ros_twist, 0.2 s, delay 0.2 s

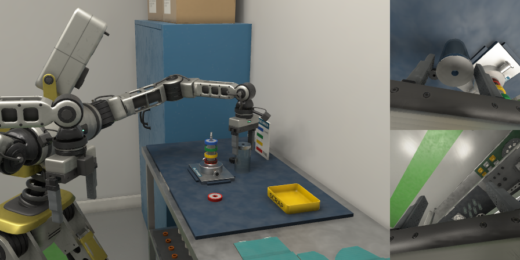R 339 -319 1036, 0 0 -100, 0 100 0, 110. L 525 407 957, 0 -1 -100, -44 -90 1, 74. Base. Camera 874 -999 1440, -34 90 -28, 93 36 0

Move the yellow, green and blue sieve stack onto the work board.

right_twist: {linear: {x: 0.000, y: 0.000, z: 0.000}, angular: {x: 0.00, y: 0.00, z: 0.00}}
right_gripper: {position: 0.110}
left_twist: {linear: {x: 0.000, y: 0.000, z: 0.055}, angular: {x: 0.00, y: 0.00, z: 0.00}}
left_gripper: {position: 0.074}
cmd_vel: {linear: {x: 0.000, y: 0.000}, angular: {z: 0.00}}
